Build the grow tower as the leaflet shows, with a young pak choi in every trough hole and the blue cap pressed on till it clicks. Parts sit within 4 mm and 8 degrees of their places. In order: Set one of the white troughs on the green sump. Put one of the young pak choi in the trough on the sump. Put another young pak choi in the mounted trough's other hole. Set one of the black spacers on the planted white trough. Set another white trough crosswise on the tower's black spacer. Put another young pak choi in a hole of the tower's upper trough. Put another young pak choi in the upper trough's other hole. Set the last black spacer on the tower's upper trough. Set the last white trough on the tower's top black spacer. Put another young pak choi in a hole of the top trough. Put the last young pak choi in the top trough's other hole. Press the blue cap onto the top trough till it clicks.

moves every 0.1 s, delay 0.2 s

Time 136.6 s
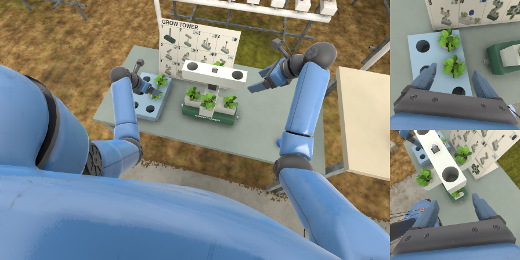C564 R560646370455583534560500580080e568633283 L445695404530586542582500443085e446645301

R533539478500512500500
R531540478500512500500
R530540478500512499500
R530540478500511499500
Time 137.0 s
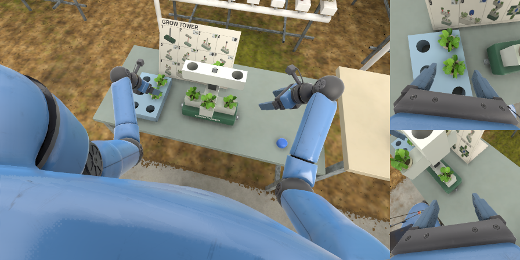C564 R575663360462583542575501567080e570642268 L445695404529586542582500443085e446646301

R528538479500511500500
R525535480500511500500
R519527483500509499500
R513517489500506499500
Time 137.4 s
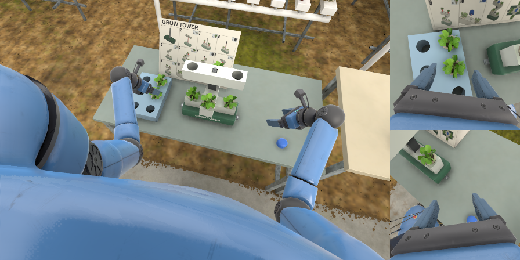C564 R588680351470583548585501553080e569647255 L445695404529586542582500443085e446646301

R507508495
hold
hold
hold
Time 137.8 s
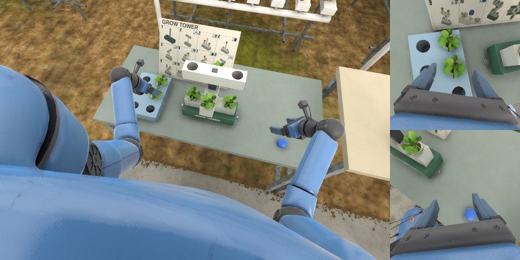C564 R593687346474583550589500546080e567649249 L445695404529586542582500443085e446646301

hold
L501506502
L503513504
L504519506
L505522507
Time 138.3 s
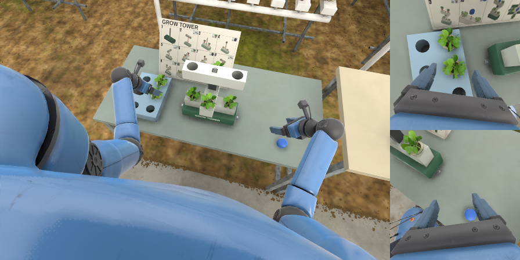C564 R592687347474583550589500546080e567649249 L446697404529586542582500443085e446645301

L505522507
L504518506501500500500
L503514504
L502511502
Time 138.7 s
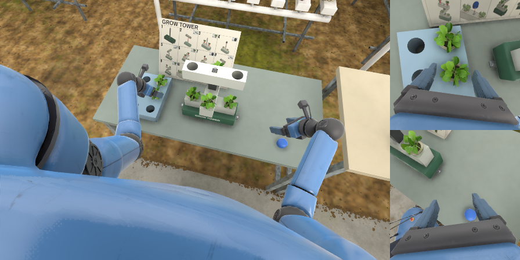C564 R592687346474583550589500546080e567649249 L448706407529586542582500443085e446644304

L501505501
hold
hold
L500500500500500500497
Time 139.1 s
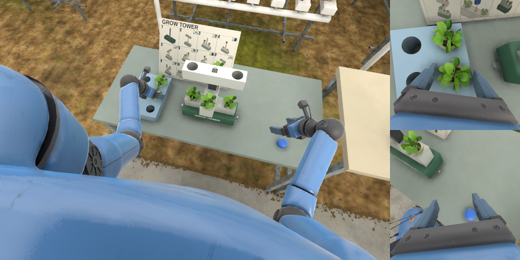C564 R592687346474583550589500546080e567649249 L449710408530585543582500443085e446643306

L500500500500500500496
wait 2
L500499500500500500497
hold
L500500500500500500497
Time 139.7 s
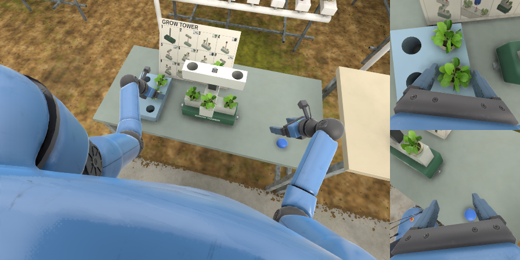C564 R592687346474583550589500546080e567649249 L449710408529585543582500443081e446643306

hold
L500500499500500500497
hold
L499499500500500500497
